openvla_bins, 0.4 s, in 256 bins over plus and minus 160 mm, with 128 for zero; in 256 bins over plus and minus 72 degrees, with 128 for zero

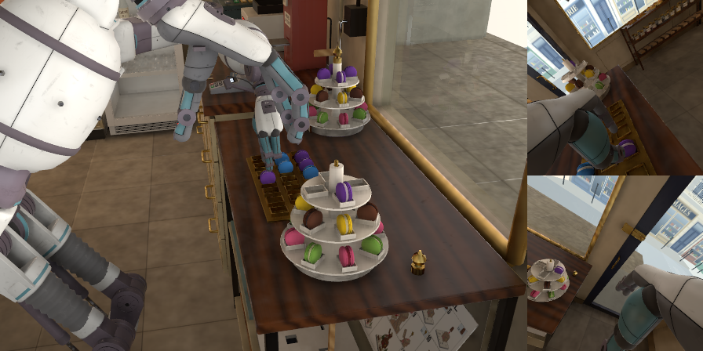R -33 -63 669, 3 88 48, 100 -4 1, 119, tips 21 -14 152, 30 130 154, 6 130 155. L 11 -41 1385, 4 88 47, -21 -45 87, 15, tips 21 -33 154, 23 -83 155, 9 -54 92. Base. Camera 1563, -4 -88 -47

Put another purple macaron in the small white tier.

128 128 128 128 128 128 255 128 128 128 128 128 128 128 128 128 127 129 130 128 129 128 32 128 128 128 128 128 128 128 128 128 128 128 128
